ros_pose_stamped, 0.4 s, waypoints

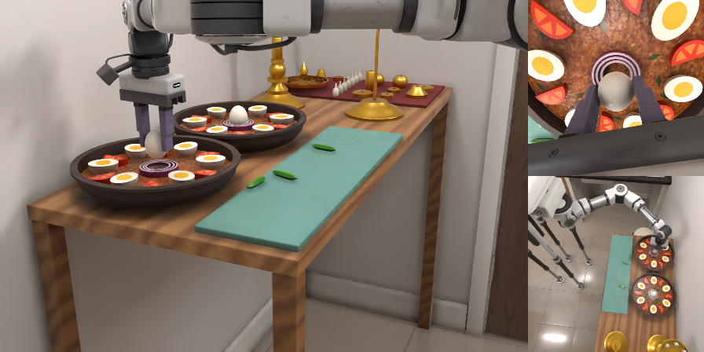R 823 49 84, 0 0 -100, 100 1 0, 40. Base. Camera 75 839 411, 52 -78 -35, -84 -54 -2
pose: {position: {x: 0.8229, y: 0.0490, z: 0.0843}, orientation: {x: -0.705, y: -0.709, z: 0.000, w: 0.002}}
gripper: {position: 0.0400}
base: {forward: 0.0000, left: 0.0000, turn_left: 0.000}

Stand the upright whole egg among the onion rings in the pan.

pose: {position: {x: 0.8234, y: 0.0489, z: 0.0808}, orientation: {x: -0.705, y: -0.709, z: -0.003, w: 0.001}}
gripper: {position: 0.0388}
